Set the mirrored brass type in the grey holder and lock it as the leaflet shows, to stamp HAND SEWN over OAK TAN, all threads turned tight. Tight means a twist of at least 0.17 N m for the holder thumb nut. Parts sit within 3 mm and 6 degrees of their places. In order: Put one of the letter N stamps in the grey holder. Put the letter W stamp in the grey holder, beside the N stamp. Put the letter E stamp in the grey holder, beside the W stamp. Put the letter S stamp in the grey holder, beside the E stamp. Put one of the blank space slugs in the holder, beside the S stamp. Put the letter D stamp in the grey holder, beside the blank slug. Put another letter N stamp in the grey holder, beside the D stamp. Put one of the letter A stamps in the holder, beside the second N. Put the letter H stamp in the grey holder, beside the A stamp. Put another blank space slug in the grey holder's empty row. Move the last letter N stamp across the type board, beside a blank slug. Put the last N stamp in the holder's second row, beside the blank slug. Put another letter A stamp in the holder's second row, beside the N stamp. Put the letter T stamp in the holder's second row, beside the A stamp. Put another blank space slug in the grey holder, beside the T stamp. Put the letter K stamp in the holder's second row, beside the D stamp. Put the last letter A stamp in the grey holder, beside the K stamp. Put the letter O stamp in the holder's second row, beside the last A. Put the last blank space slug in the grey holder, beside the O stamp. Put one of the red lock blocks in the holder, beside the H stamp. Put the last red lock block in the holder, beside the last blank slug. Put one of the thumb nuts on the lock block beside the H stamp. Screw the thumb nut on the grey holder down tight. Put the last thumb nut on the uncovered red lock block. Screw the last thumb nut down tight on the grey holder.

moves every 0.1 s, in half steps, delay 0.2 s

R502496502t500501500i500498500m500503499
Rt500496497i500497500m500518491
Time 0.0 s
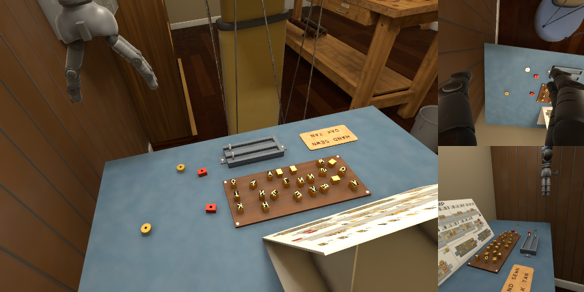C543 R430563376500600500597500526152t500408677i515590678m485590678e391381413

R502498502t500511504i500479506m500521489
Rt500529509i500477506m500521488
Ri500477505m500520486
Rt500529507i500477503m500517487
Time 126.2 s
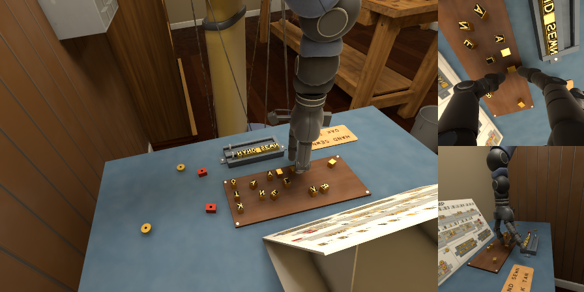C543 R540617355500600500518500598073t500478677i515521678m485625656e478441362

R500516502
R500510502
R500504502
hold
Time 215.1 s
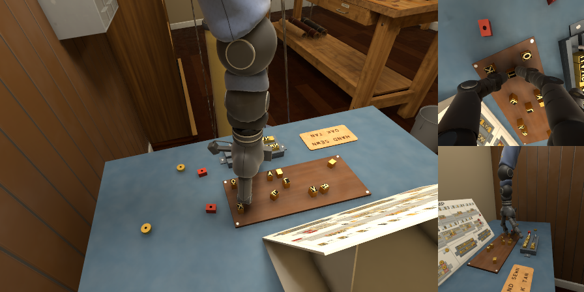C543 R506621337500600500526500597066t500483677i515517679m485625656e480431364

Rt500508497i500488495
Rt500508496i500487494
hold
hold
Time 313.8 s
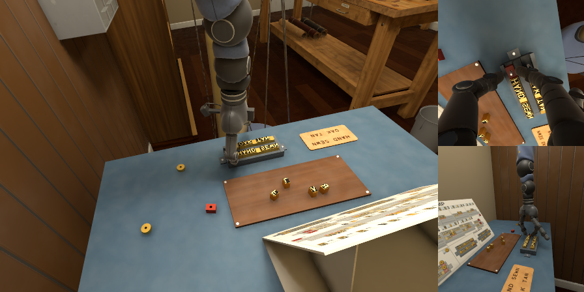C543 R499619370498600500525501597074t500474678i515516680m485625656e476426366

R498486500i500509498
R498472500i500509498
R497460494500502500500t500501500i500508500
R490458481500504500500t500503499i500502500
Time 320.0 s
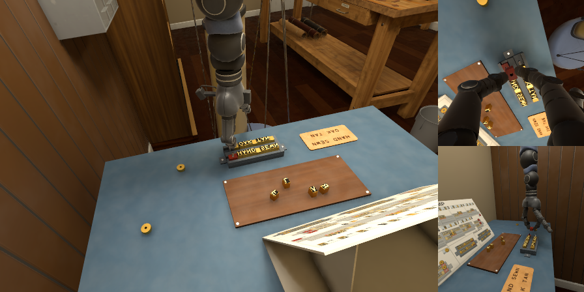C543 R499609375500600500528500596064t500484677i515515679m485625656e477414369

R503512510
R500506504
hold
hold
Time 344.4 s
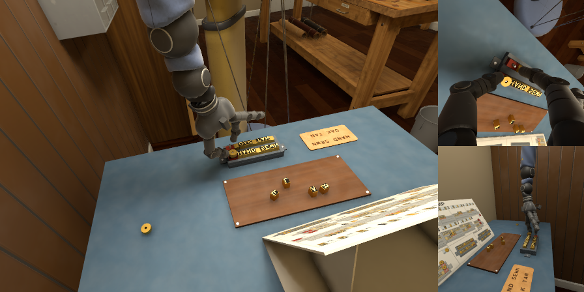C543 R496616374525594523570466563078t500474676i515524678m485625656e473423368

R502496518t500510499
R489496509t500506500
R480498481t500497502
R483498454t500491503
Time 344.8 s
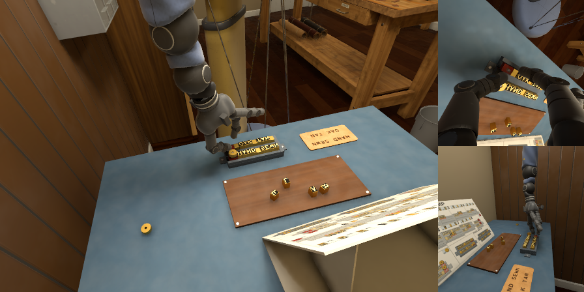C543 R496616378525594523570466562069t500484674i515524678m485625656e473423368

R511498445t500491502
R540498452
R554498482t500497500
R555496511
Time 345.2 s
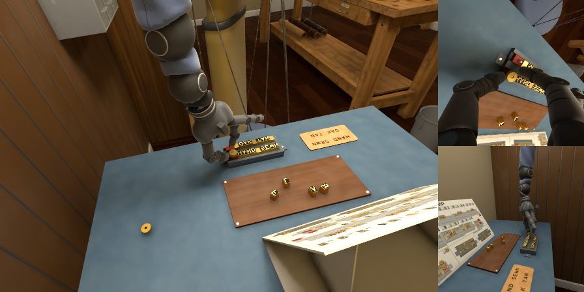C543 R496616368526594523570466563076t500476677i515524678m485625656e473424368

R534496516
R509498507
R500498504
hold
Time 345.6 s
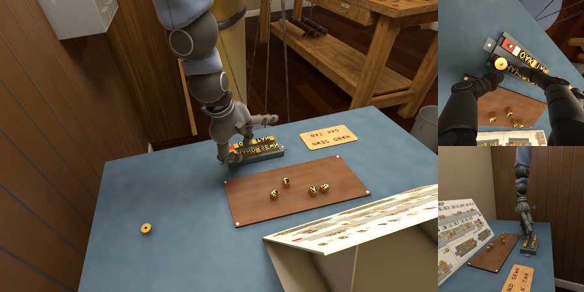C543 R505616368525594523570466562078t500474677i515524678m485625656e473424367

R500498502
hold
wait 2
R495496509
R490496515
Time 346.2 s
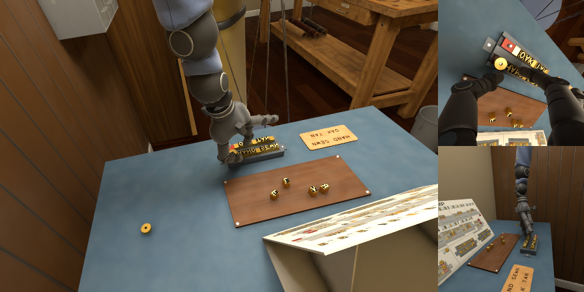C543 R505616368525594523570466562078t500474677i515524678m485625656e473425367

R485496510
R481498504
R477498503t500501499
R477498505
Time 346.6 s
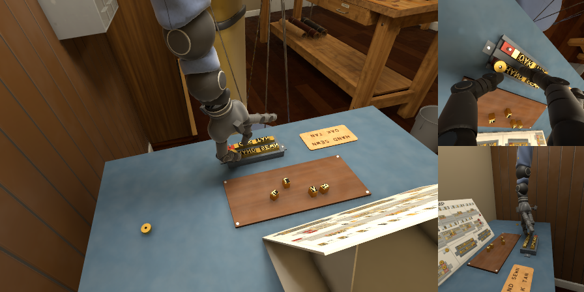C543 R504616369526594523570466563078t500474677i515524678m485625656e473424367

R479498510t500502498
R480496514t500503498
R482496516t500505498
R486498518t500507499
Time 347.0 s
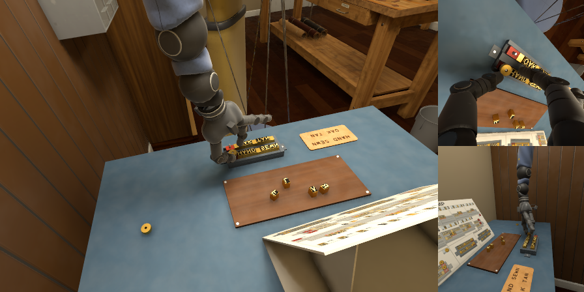C543 R500616369525594523570466563079t500473676i515524678m485625656e473424368

R489498521t500509499
R493498523t500511500
R499498524t500512499
R503498523t500512498
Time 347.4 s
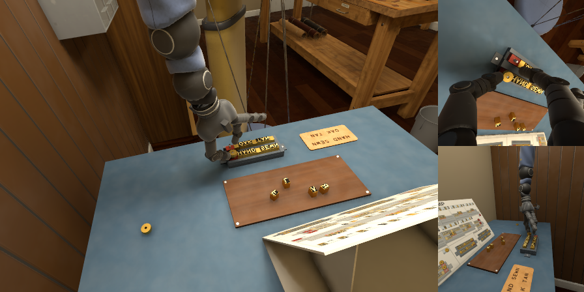C543 R497616371525594523570466563079t500473676i515524678m485625656e473423368

R510498521t500512496
R512498520t500510495
R502498516t500506495
R489498507t500499496
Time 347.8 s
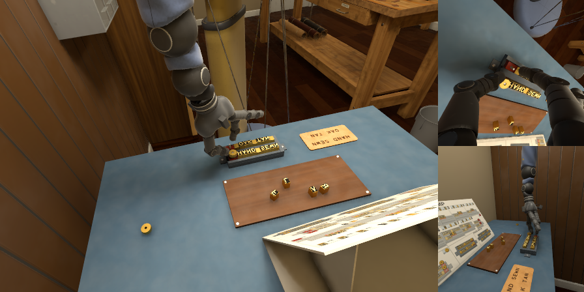C543 R496616376525594523571466562075t500477677i515524678m485625656e473423368

R480498481t500491500
R485498454t500491503
R511498445t500493504
R540498454t500497503
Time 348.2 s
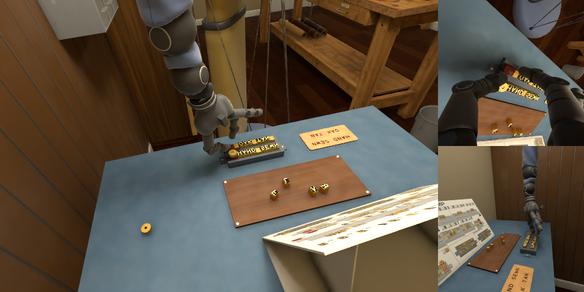C543 R495616376525594523570466563072t500480672i515524678m485625656e473423368

R554496482
R553496510
R527496523
R500498520
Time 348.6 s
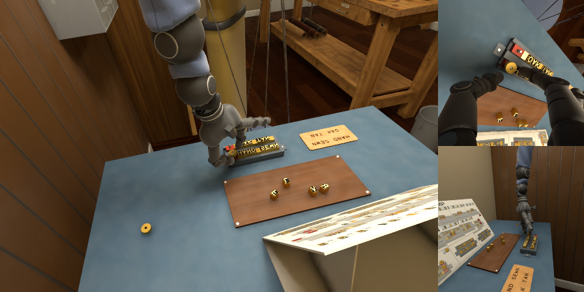C543 R501616366525594523570466562079t500474676i515524678m485625656e473424367

R487498510
R482498502t500501500
R477498503t500502500
R479498506
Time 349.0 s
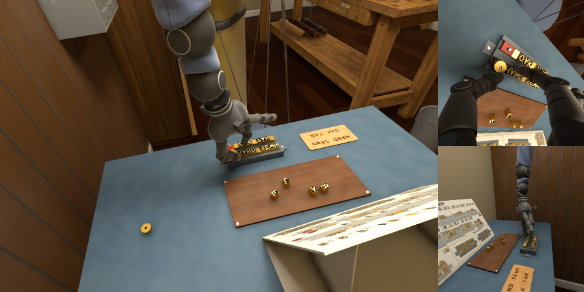C543 R504616369525594523570466563078t500474676i515524678m485625656e473424367

R481498510t500503499
R480498514
R482498518t500504498
R483496520t500505498e492510501
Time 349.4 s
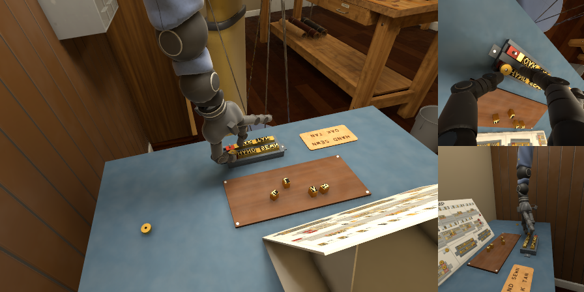C543 R500616369525594523570466563078t500474677i515524678m485625656e473424368

R489496523t500507498
R495498524t500508498
R499498524t500510498
R503498523t500511497
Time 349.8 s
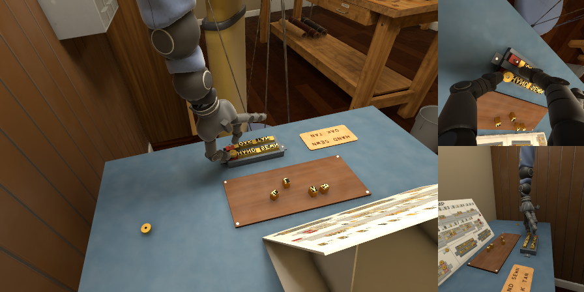C543 R497616371525594523570466563079t500473676i515524678m485625656e472423368

R508498519t500512497
R512498520
R502496516t500507498
R489498507t500501500
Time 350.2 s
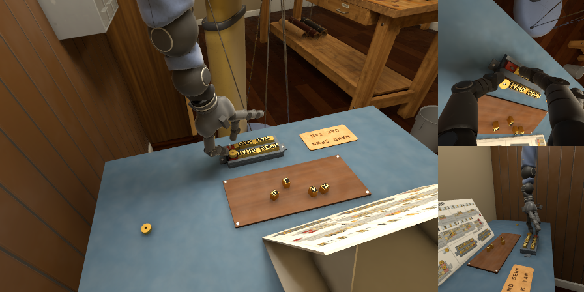C543 R496616375525594523571466562075t500477676i515524678m485625656e472423368

R480498480t500492502
R483498456t500491503
R508498447t500492502
R540498452t500496501
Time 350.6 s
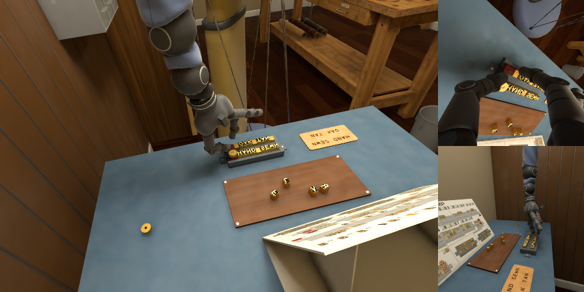C543 R495616376525594523570466563071t500482675i515524678m485625656e473423368

R557496481
R553496512
R532498518
hold
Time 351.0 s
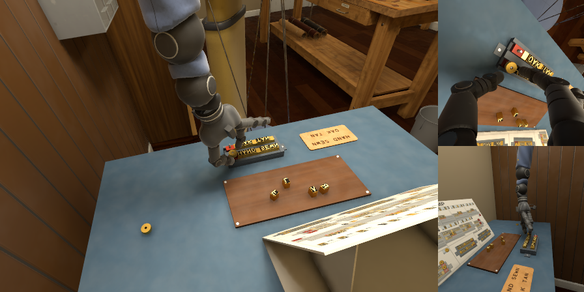C543 R501616366525594523570466562078t500474677i515524678m485625656e473424368

hold
hold
hold
hold
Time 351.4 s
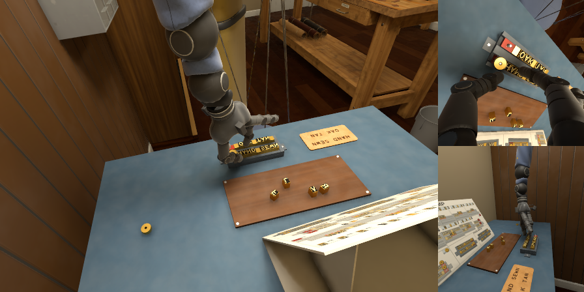C543 R505616368525594523570466562078t500474677i515524678m485625656e473425368

R495496511
R490496517
R487496510
R482498502
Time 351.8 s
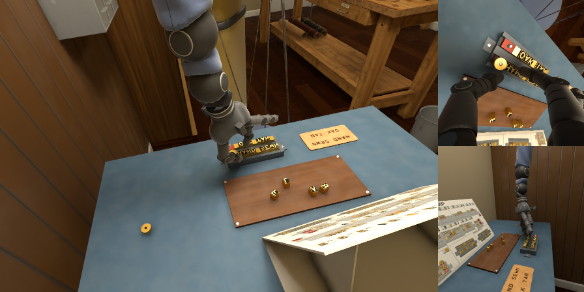C543 R505616369525594523570466562078t500474677i515524678m485625656e473425368

R478498501t500501499
R479498506t500502499
R481498510t500503498
R482496512t500505498
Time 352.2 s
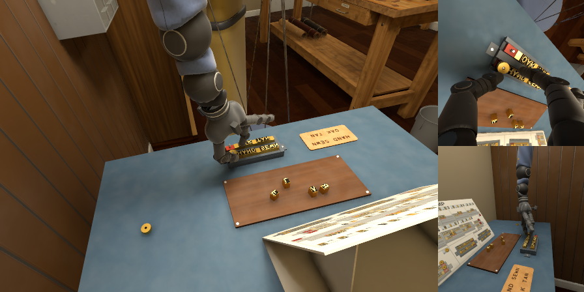C543 R502616369525594523570466563079t500474677i515524678m485625656e473424368

R484496516t500506498
R488496519t500508498
R491498521t500509499
R495498522t500510499
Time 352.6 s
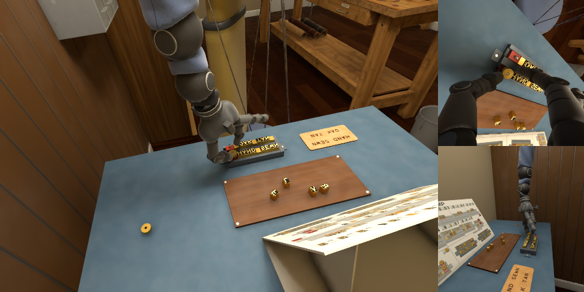C543 R498616370525594523570466563079t500473676i515524678m485625656e473424368

R501498522t500511499
R506498521
R512498520t500509498
R514498520t500505497
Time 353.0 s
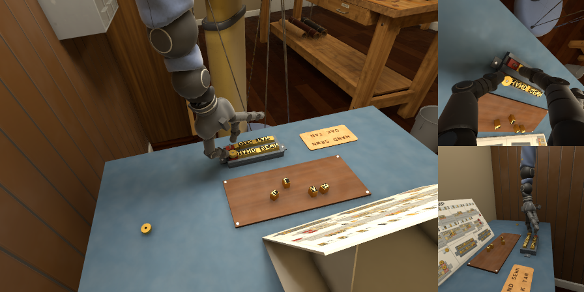C543 R496616374525594523570466562077t500476677i515524678m485625656e473423368

R504498515t500500497
R489498507t500494498
R480498481t500489500
R483498456t500494502
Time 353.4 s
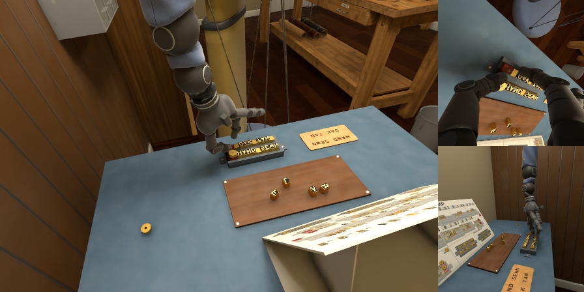C543 R496616377525594523570466562071t500481675i515524678m485625656e473423368

R511498445
R540498452t500501502
R557496481
R555496511
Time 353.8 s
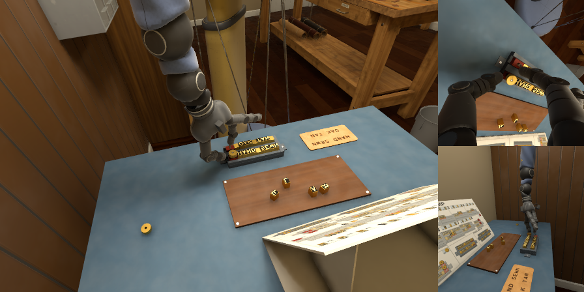C543 R495616369525594523570466562080t500473676i515524678m485625656e473424368

R529496524
R500498520
R484498512
R482498502t500501500
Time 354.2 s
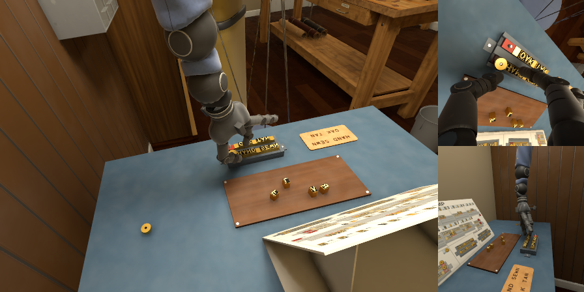C543 R505616368525594523570466562079t500474677i515524678m485625656e473424368

R480498502t500501500
R477498505t500501499
R479498510t500502499
R480498514
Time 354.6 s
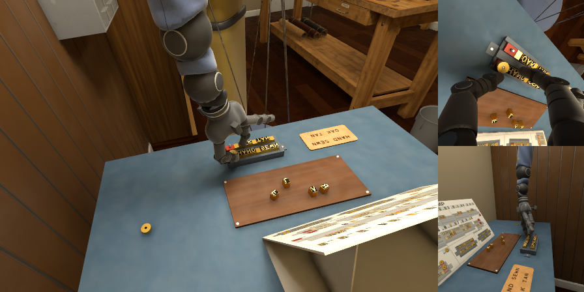C543 R502616369525594523570466563078t500474677i515524678m485625656e473424368

R484496518t500504499
R488496519t500505499
R491498521t500507498
R493498523t500509498
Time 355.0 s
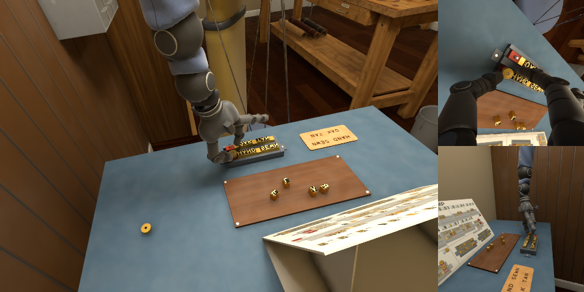C543 R498616370525594523570466563079t500473676i515524678m485625656e473424368

R497498524t500511497
R504498521t500512497
R510498519t500512497
R512498520t500510497
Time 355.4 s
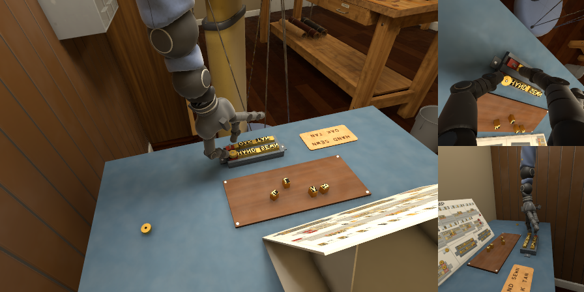C543 R496616374525594523570466563078t500474676i515524678m485625656e473423368

R502498516t500506498
R489498507t500497500
R480498481t500491503
R483498456t500491503
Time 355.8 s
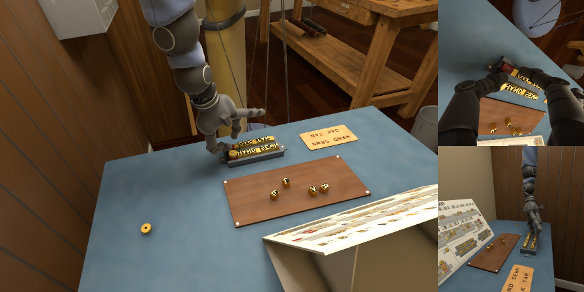C543 R497616377525594523570466562068t500484674i515524678m485625656e473423368

R508498447t500494502
R540498452
R557496481
R555496511
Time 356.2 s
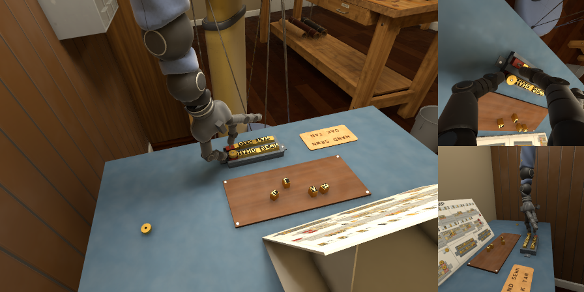C543 R495616369525594523570466562077t500475676i515524678m485625656e473424368

R532496516
R509498509
hold
hold
